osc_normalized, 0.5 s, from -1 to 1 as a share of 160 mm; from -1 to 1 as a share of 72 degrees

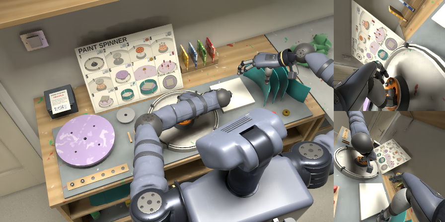R 541 -322 178, 15 20 -97, 57 78 25, 96, tips 15 -12 123, 24 105 124, 6 106 125, -10 40 66, -21 39 60. L 550 -24 54, -5 48 -88, -93 -34 -14, 20, tips 17 -21 106, 17 -69 108, 7 -43 69, -10 -42 60, -22 -40 54. Base. Camera -208 246 1199, 56 -15 -82, -30 -95 -3

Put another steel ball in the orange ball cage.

[0.000, 0.000, 0.000, 0.000, 0.000, 0.000, -1.00, 0.000, 0.000, 0.000, 0.000, 0.000, 0.000, 0.000, 0.000, 0.000, 0.000, 0.000, 0.000, 0.000, 0.000, 0.000, -0.012, 0.039, 0.226, -0.072, -0.002, -0.012, 0.65, -0.001, -0.046, -0.004, 0.000, 0.000, 0.000, -0.006, -0.008, 0.017, 0.001, -0.001, 0.007, -0.003, -0.001, 0.005, 0.000, 0.000, 0.000]
